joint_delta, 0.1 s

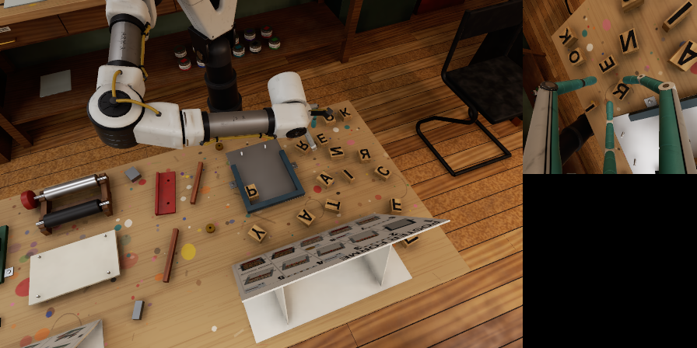R joints 76 45 -94 104 -87 60 -43, 441 -16 60, -5 42 -91, 11 -90 -42, 59, tips 0 -36 199, 31 18 199, -31 18 199. Torso joints 428. Base. Camera 821 -553 839, -41 36 -84, 70 72 -3

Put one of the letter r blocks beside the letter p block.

R489499496495493491495501t500501501i500500500m500500500 B500500500
